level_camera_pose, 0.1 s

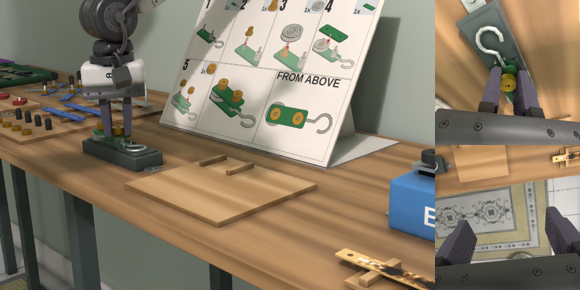R -85 -15 576, 28 92 29, 69 3 -73, 94. L -170 236 949, 0 100 0, -99 0 -10, 20. Camera 291, -1 28 96, 100 4 0
R479496394528592529569503427094 L458559487500600500401500490020

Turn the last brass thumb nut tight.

L458559487500600500400500509012
